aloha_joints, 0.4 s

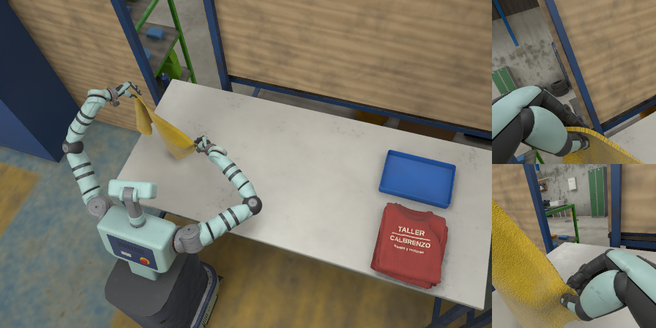R joints 82 61 -50 104 98 -46 80, 578 -31 1029, -14 80 -59, 98 20 3, 0, tips 13 35 102, 18 46 105, 3 47 104. L joints 127 73 -57 77 119 -86 71, 594 198 1332, 31 -48 -82, -94 0 -35, 0, tips 10 -29 105, 19 -40 105, 4 -41 106. Torso joints 156. Base. Camera -403 -859 2877, 44 25 -86, 35 -93 -9
[2.209, 1.276, -0.988, 1.346, 2.073, -1.499, 1.243, 0.00, 0.010, -0.029, 0.105, 0.019, -0.040, 0.105, 0.004, -0.041, 0.106, 1.436, 1.069, -0.875, 1.822, 1.717, -0.807, 1.401, 0.00, 0.013, 0.035, 0.102, 0.018, 0.046, 0.105, 0.003, 0.047, 0.104, 0.156, 0.000, 0.000, 0.000]

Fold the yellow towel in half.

[2.184, 1.303, -0.987, 1.374, 2.071, -1.493, 1.238, 0.00, 0.014, -0.050, 0.098, 0.016, -0.027, 0.099, 0.004, -0.034, 0.102, 1.567, 1.194, -0.901, 1.869, 1.677, -0.987, 1.545, 0.00, 0.015, 0.045, 0.098, 0.017, 0.039, 0.102, 0.003, 0.046, 0.103, 0.156, 0.000, 0.000, 0.000]
